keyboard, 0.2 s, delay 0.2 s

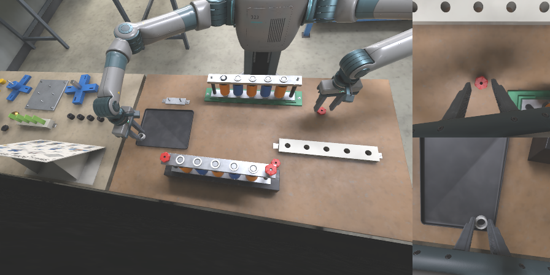R -454 800 374, 0 100 0, -16 0 -99, 31. L 389 800 446, 0 100 0, -100 0 1, 52. Base. Camera 844, -15 91 39, 99 16 0

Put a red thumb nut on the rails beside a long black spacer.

R> d42 r18 w10 i1 x31
